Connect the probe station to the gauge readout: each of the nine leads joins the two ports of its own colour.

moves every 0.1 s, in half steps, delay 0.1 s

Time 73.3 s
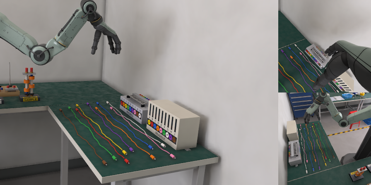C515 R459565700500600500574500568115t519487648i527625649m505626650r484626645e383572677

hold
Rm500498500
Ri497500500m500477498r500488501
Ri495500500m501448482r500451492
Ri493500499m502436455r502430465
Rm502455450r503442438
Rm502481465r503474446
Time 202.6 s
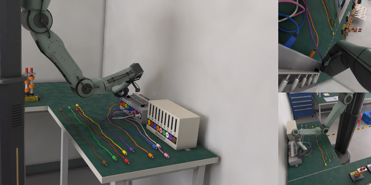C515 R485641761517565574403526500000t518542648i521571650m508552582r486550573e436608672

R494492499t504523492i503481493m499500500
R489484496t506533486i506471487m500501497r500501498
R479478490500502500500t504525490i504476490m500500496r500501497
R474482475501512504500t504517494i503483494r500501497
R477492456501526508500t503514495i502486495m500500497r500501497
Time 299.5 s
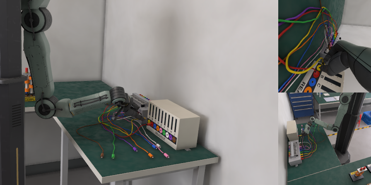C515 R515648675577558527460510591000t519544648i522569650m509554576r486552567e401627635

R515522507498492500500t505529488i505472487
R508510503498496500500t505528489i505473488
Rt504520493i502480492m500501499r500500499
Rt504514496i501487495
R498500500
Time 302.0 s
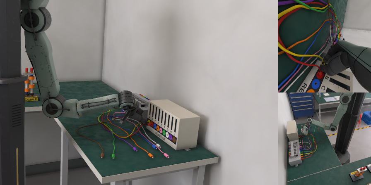C515 R520652677574559531454512588000t520544648i522569650m509554576r486552567e410626636

R525498506
R527498507
R525498506
R527498507
R529498507
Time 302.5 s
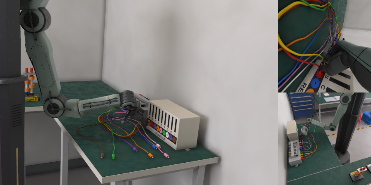C515 R521652678574559531453512588000t521545648i522569650m509554576r486552567e412625636

hold
R522500504
R514500502
R506502501
R498502500
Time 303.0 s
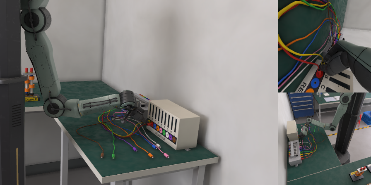C515 R521652678574559531454512588000t521545648i522570650m509554576r486552567e411625636

R494502499
hold
R496502499t503524490i504474489m500501499r500500499
Rt504525490
Rt504528488i501471486
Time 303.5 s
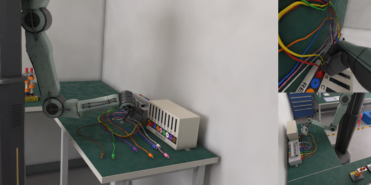C515 R521652678575558531454512588000t520545648i531568650m509554575r486552567e410626636

Rt508531486i494474486r500500501
Rt508528488m500499501
Rt510528488i501476487
R501484508
R499482504
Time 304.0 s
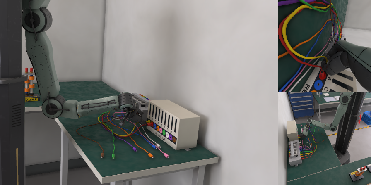C515 R520654677574559530454512588000t520549647i524557646m509554576r486552568e409626636

Rt504528487i503481490
hold
hold
Rt500497502i497512505m499499514r500497512
Ri498508505
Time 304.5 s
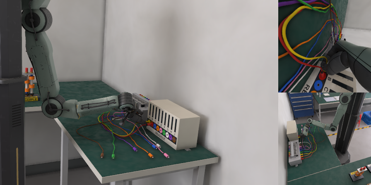C515 R520654677574559531454512588000t519548647i524555646m509554576r486552568e409626636

hold
Rt502515496i500497499m500500501r500500501
R500500502500500500500t504529489i503483491m500500496r500500497
Rt505538483i505473484
Ri505475486m500500496r500500496
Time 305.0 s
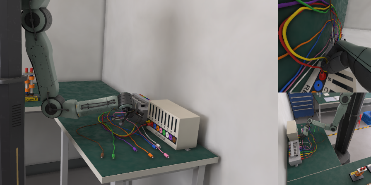C515 R519655677574560530454512588000t518548649i523557648m508552587r486549577e408626636

Rt506535484m500500496r500500497
Rr500500497
R500500502m500500496r500501497
Rm500500496r500501497
R500498502r500501497
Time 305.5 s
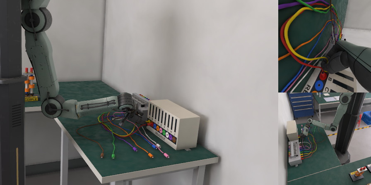C515 R519655677574560531454512588000t516548649i524557648m508553581r486549572e409626636

Rm500500497r500501497
R500500500m500501497r500501497
Rt508534484r500501498
Ri505476486r500501499
Rt508533483i506477486
R500498502t507532484i506478487
Rt506521489i505487492m500500502r500499502
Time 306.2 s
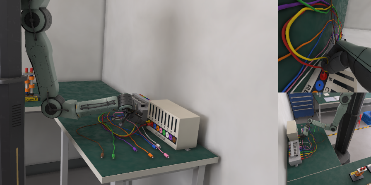C515 R519655676574559531454512588000t515549648i523558648m508554576r486552568e409626635

Rt504502497i501504500m500500505r500499506
Rt503489501i497516503m500500509r500497511
Rt502485503i492520505
Rt502486503m500500507r500499506
Rt501489502i497504501m500499505
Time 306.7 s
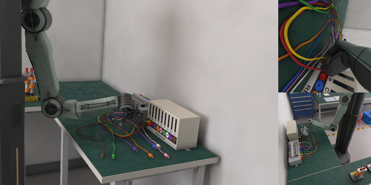C515 R519655677574559531454512588000t519543647i525571650m508553584r487548578e409626636

Ri497500500
R501498496t501492501
R499490496
R494482497500500498500t502492502
R491484494
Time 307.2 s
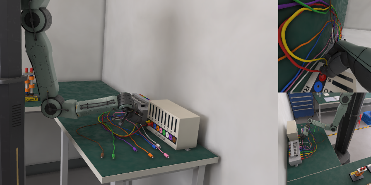C515 R519654677574559531454512588006t520539648i521575651m508552589r487549580e408626636

R489494492t499495502
R493498495
Rt498498500
Rt499499500
Rt498500500
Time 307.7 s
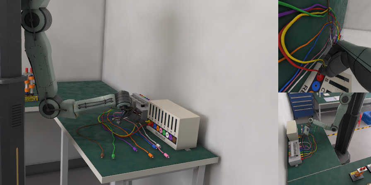C515 R517652676575559531454512588010t520535650i521575651m508552589r487549580e406626635

Rt499503500i500496500
R500498500t499508499i501493499
R500496500t500509499i501493500
Rt500507499i501494500
Rt500505500i500495500
R502502500t500504500i500495500
